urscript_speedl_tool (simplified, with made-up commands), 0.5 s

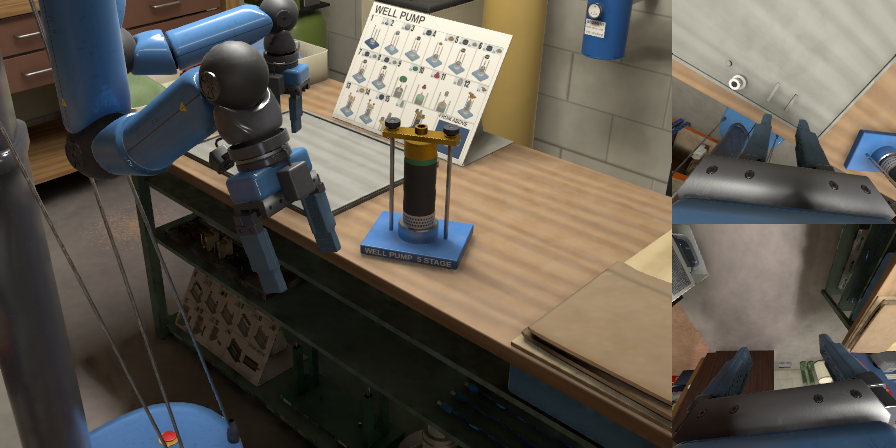R -50 506 818, 30 93 -21, 58 0 82, 94. L -114 643 1568, 1 100 0, 92 -1 -39, 35. Base. Camera 794, -1 49 87, 100 2 0

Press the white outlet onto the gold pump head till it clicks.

right: speedl(in_tool([0.000, 0.000, 0.000, 0.00, 0.00, 0.00]), a=5)
right: rq_move(0)
left: speedl(in_tool([0.041, -0.177, 0.099, 0.02, 0.00, -0.24]), a=5)
left: rq_move(160)
set_base([0.000, 0.000, 0.000])
